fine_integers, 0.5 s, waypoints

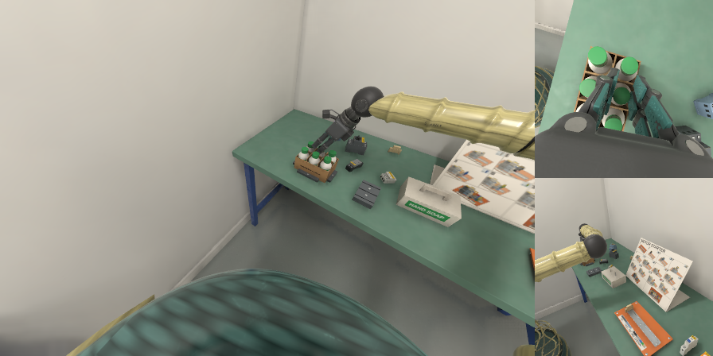R 768 14 113, 15 43 -89, 94 -34 -1, 27. Base. Camera 126 25 557, 65 22 -73, 33 -95 0
76774,1374,11318,-23033,-16188,-5459,2682,0,0,0

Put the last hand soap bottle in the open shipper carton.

76722,1398,11365,-23036,-16191,-5454,4182,5,1,4
